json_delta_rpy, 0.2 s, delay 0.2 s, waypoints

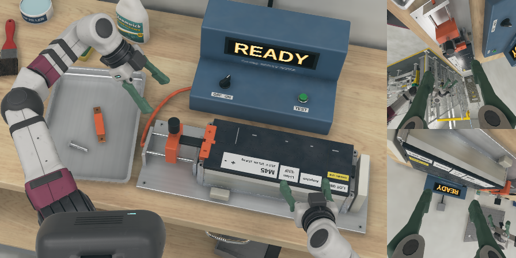R 575 103 199, 43 77 -47, -87 49 0, 80. L 399 470 260, 36 -53 -77, 82 57 -1, 80. Camera -17 -307 1440, 31 46 -83, 84 -54 2

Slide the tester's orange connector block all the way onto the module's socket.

{"done": true}
